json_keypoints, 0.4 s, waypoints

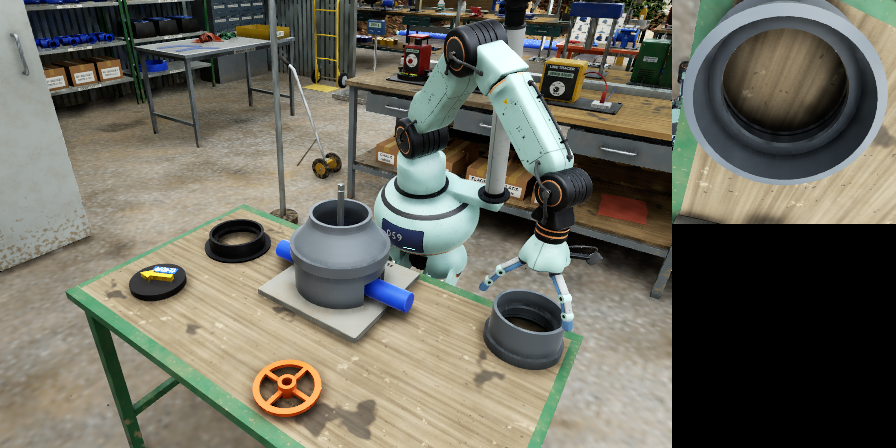R 261 443 123, 1 0 -100, 99 -12 1, 142, tips 0 -101 134, 87 50 134, -88 50 134. Base. Camera 1130 576 732, -70 -52 -49, -61 80 1
{"arm": {"points": [260.0, 443.4, 242.5, 180.5, 453.3, 121.9, 341.3, 433.3, 123.1], "thumb": [0.0, -101.4, 134.0], "index": [87.1, 49.9, 134.3], "middle": [-87.7, 50.2, 134.4]}, "base": [0.0, 0.0, 0.000]}

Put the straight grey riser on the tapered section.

{"arm": {"points": [261.0, 440.8, 206.5, 181.7, 451.7, 85.9, 342.5, 431.8, 87.2], "thumb": [0.0, -82.4, 145.7], "index": [72.4, 41.8, 145.2], "middle": [-73.1, 42.4, 144.5]}, "base": [-0.1, -0.5, 0.000]}
